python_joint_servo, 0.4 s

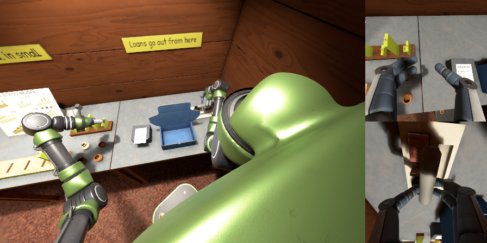R joints 53 20 94 29 -83 157, 464 -597 894, 8 19 -98, -94 35 -1, 24, tips 0 -20 145, 12 23 146, -12 19 147. L joints -3 35 90 58 -110 68, 692 49 1041, 47 -39 -79, -64 -77 -1, 35, tips 0 27 145, 12 -26 147, -12 -26 147. Torso joints 604. Base. Head -41 55. Camera 88 -50 1598, 43 -38 -82, -66 -75 0
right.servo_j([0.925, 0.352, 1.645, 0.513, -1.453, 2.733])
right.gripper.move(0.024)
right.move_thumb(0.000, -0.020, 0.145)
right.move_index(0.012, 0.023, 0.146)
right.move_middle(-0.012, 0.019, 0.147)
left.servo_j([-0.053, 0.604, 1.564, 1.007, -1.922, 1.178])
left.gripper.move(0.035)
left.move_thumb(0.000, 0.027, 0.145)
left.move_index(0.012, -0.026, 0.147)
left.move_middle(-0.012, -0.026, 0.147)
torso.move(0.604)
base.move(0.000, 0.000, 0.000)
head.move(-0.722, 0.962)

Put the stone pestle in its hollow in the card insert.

right.servo_j([0.956, 0.263, 1.730, 0.550, -1.498, 2.670])
right.gripper.move(0.009)
right.move_thumb(0.000, 0.000, 0.136)
right.move_index(0.012, 0.005, 0.141)
right.move_middle(-0.012, 0.002, 0.140)
left.servo_j([-0.054, 0.604, 1.562, 1.006, -1.921, 1.177])
